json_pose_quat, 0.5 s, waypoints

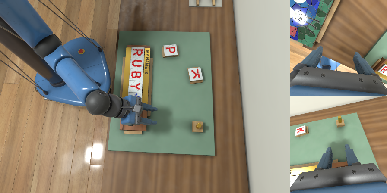R 412 -637 937, 70 -25 -67, -33 -94 1, 40. L 526 -51 974, 10 -7 -99, 1 -100 7, 94. Base. Camera 370 -814 1733, 5 31 -95, 96 -29 -5
{"right": {"position": [0.412, -0.637, 0.937], "rotation": [0.071, 0.901, -0.152, 0.400], "gripper": 0.040}, "left": {"position": [0.526, -0.051, 0.974], "rotation": [0.033, 0.998, 0.009, 0.049], "gripper": 0.094}, "base": [0.000, 0.000, 0.000]}

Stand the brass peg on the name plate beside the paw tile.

{"right": {"position": [0.548, -0.708, 0.933], "rotation": [0.074, 0.891, -0.153, 0.421]}, "left": {"position": [0.527, -0.051, 0.973]}}
